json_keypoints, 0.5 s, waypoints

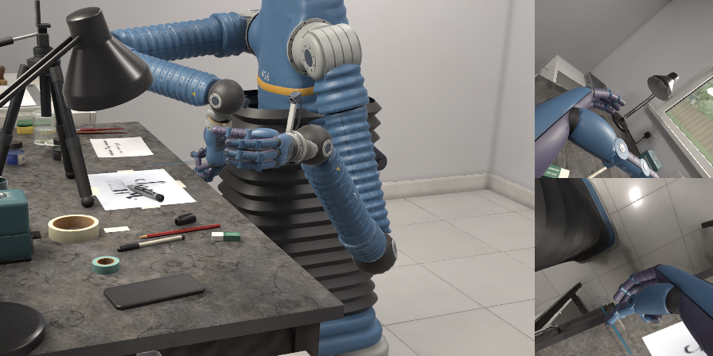R 366 153 11, 27 -82 -50, -16 47 -87, 27, tips 15 21 145, 23 62 143, 6 62 143, -9 31 70. L 476 655 197, 98 -14 13, -14 -99 0, 116, tips 15 27 139, 23 -111 142, 6 -111 142, -11 -111 137. Camera 946 1959 533, -38 -88 -28, -92 39 4
{"right": {"points": [333.2, 252.0, 71.2, 369.5, 142.2, 31.5, 362.2, 164.3, -8.8], "thumb": [14.8, 20.6, 144.8], "index": [23.4, 62.3, 142.5], "middle": [6.1, 62.2, 142.5], "ring": [-8.9, 31.0, 70.4]}, "left": {"points": [357.9, 672.0, 181.0, 466.0, 587.8, 196.6, 485.2, 722.6, 196.8], "thumb": [15.1, 26.8, 138.8], "index": [23.1, -110.9, 142.2], "middle": [6.0, -110.8, 142.1], "ring": [-10.5, -111.5, 137.5]}}

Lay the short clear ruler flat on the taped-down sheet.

{"right": {"points": [333.5, 228.2, 65.5, 370.0, 118.3, 26.1, 362.8, 140.5, -14.5], "thumb": [14.9, 20.5, 144.8], "index": [23.4, 62.4, 142.6], "middle": [6.0, 62.3, 142.6], "ring": [-8.9, 31.2, 71.1]}, "left": {"points": [357.6, 671.9, 180.6, 465.8, 587.6, 196.3, 485.0, 722.5, 196.6]}}
